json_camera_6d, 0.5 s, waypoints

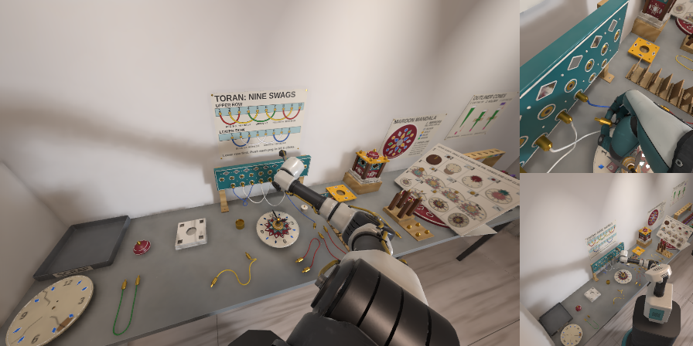R 103 87 856, -52 56 65, 81 7 59, 2, tips 18 34 106, 18 58 108, 6 45 63, -10 43 56, -22 42 51. Base. Head -45 35. Camera 717, 0 -82 -58
{"arm": {"position": [0.103, 0.087, 0.856], "rotation": [-0.285, -0.825, 0.488, 0.806, 0.069, 0.587], "gripper": 0.002, "thumb": [0.018, 0.034, 0.106], "index": [0.018, 0.058, 0.108], "middle": [0.006, 0.045, 0.063], "ring": [-0.010, 0.043, 0.056], "little": [-0.022, 0.042, 0.051]}, "base": [0.000, 0.000, 0.000], "head": [-0.784, 0.610]}

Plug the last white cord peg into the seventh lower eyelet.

{"arm": {"position": [0.153, 0.052, 0.887], "rotation": [-0.039, -0.829, 0.559, 0.833, 0.282, 0.476], "gripper": 0.000, "thumb": [0.018, 0.037, 0.105], "index": [0.019, 0.053, 0.106], "middle": [0.006, 0.044, 0.064], "ring": [-0.010, 0.043, 0.056], "little": [-0.021, 0.042, 0.051]}, "base": [0.000, 0.000, 0.000], "head": [-0.784, 0.610]}
